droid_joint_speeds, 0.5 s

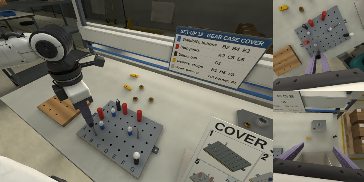R joints 124 64 -91 110 -81 105 -117, 438 -334 309, 28 -9 -95, -31 -95 0, 128. L joints 92 73 -78 134 100 -99 32, 317 282 150, 0 0 -100, -49 -87 0, 19. Torso joints 374. Base. Camera 148 31 500, 69 27 -67, 37 -93 0

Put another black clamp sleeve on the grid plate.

[0.00, 0.00, 0.00, 0.00, 0.00, 0.00, 0.00, 0.00, -0.03, 0.01, -0.01, 0.01, -0.03, 0.03, 0.00, 1.00, 0.000, 0.000, 0.000, 0.000]
